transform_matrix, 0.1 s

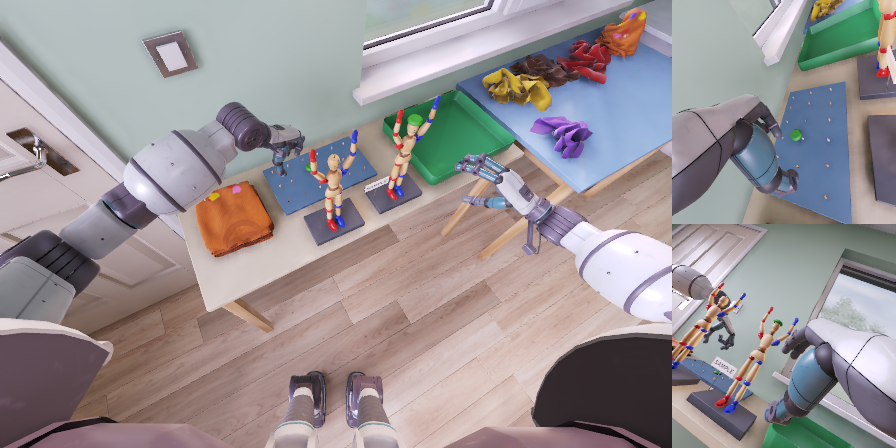R 581 -360 892, 56 65 -51, 34 39 86, 100, tips 22 -2 153, 34 118 154, 9 118 154. L 689 146 848, -1 0 -100, -89 45 1, 39, tips 22 -15 150, 23 -95 140, 8 -54 93. Base. Camera 110 0 1517, 47 0 -88, 1 -100 0
right matrix: -0.758 0.337 0.558 0.581 0.652 0.387 0.653 -0.360 0.004 0.859 -0.513 0.892; gripper: 0.100; thumb: 0.022 -0.002 0.153; index: 0.034 0.118 0.154; middle: 0.009 0.118 0.154
left matrix: -0.450 -0.893 -0.013 0.689 -0.893 0.450 -0.005 0.146 0.010 0.010 -1.000 0.848; gripper: 0.039; thumb: 0.022 -0.015 0.150; index: 0.023 -0.095 0.140; middle: 0.008 -0.054 0.093
base: 0.000 0.000 0.000

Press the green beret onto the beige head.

right matrix: -0.759 0.336 0.558 0.581 0.651 0.386 0.653 -0.360 0.004 0.859 -0.512 0.892; gripper: 0.099; thumb: 0.022 -0.001 0.153; middle: 0.009 0.117 0.154
left matrix: -0.442 -0.897 0.004 0.732 -0.897 0.442 0.004 0.123 -0.006 -0.002 -1.000 0.815; gripper: 0.030; thumb: 0.024 -0.024 0.133; index: 0.024 -0.092 0.135; middle: 0.009 -0.055 0.093
